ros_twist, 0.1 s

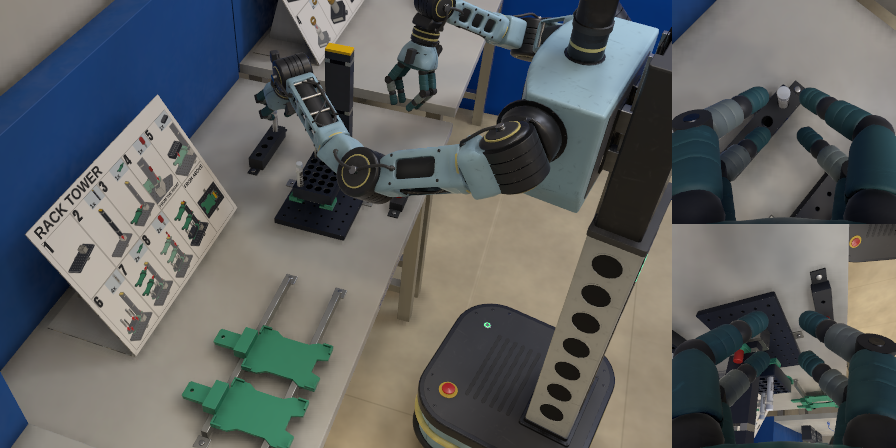R 422 -89 154, 3 37 -93, -100 8 0, 22, tips 19 -19 131, 19 19 131, -19 20 131, -19 -20 131. L 686 40 115, 48 -37 -79, -61 -79 0, 22, tips 18 19 131, 19 -19 131, -19 -19 131, -19 19 131. Base. Camera -171 1162 1117, 38 -61 -70, -85 -53 0

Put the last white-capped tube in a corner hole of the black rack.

right_twist: {linear: {x: 0.000, y: 0.000, z: 0.000}, angular: {x: 0.00, y: 0.00, z: 0.00}}
right_gripper: {position: 0.022}
right_thumb: {thumb_x: 0.000, thumb_y: 0.000, thumb_z: 0.000}
right_index: {index_x: 0.000, index_y: 0.000, index_z: 0.000}
right_middle: {middle_x: 0.000, middle_y: 0.000, middle_z: 0.000}
right_ring: {ring_x: 0.000, ring_y: 0.000, ring_z: 0.000}
left_twist: {linear: {x: 0.007, y: -0.004, z: -0.010}, angular: {x: 0.00, y: 0.00, z: 0.00}}
left_gripper: {position: 0.022}
left_thumb: {thumb_x: 0.000, thumb_y: 0.000, thumb_z: 0.000}
left_index: {index_x: 0.000, index_y: 0.000, index_z: 0.000}
left_middle: {middle_x: 0.000, middle_y: 0.000, middle_z: 0.000}
left_ring: {ring_x: 0.000, ring_y: 0.000, ring_z: 0.000}
cmd_vel: {linear: {x: 0.000, y: 0.000}, angular: {z: 0.00}}
